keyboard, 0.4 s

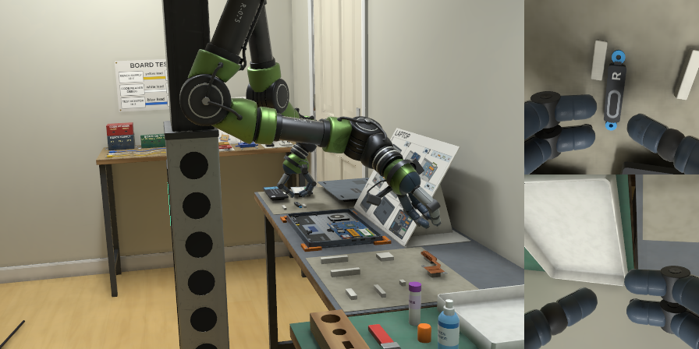R 337 354 1135, 55 82 -15, -10 25 96, 18, tips 0 -18 130, 12 17 131, -12 17 131. L 104 496 1967, 2 100 1, -97 2 -24, 20, tips 0 19 129, 12 -18 131, -12 -18 131. Base. Camera 1327, -1 20 98, 100 4 0

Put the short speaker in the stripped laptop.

L> f17 x1
